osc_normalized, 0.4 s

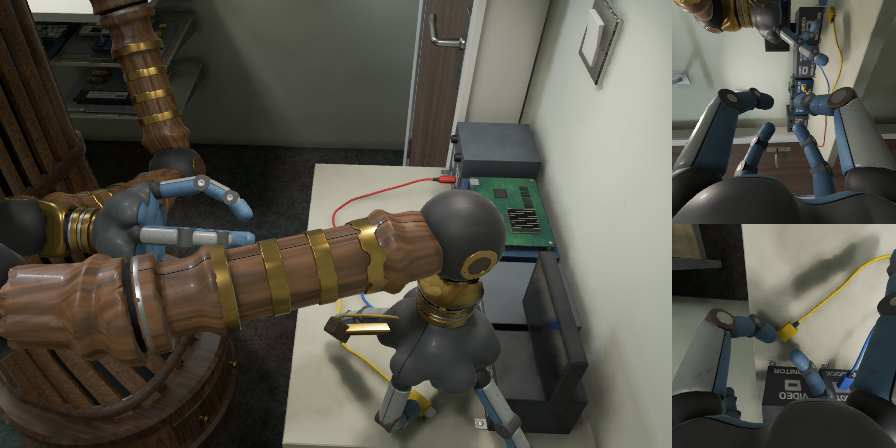R 821 -282 28, 0 0 -100, 43 90 0, 33, tips 0 -26 163, 146 0 157, 0 26 163, -146 0 158. L 543 -201 137, 96 27 -4, 16 -69 -71, 48, tips 0 34 178, 33 0 179, 0 -34 179, -34 0 179. Camera 832 -670 679, -22 69 -69, 95 31 0

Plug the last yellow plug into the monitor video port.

[-0.006, 0.001, -0.145, 0.000, 0.000, 0.000, 0.67, 0.000, 0.000, 0.000, 0.000, 0.000, 0.000, 0.000, 0.000, 0.000, 0.000, 0.000, 0.000, 0.000, 0.000, 0.000, 0.000, 0.000, 0.000, 0.51, 0.000, 0.000, 0.000, 0.000, 0.000, 0.000, 0.000, 0.000, 0.000, 0.000, 0.000, 0.000]
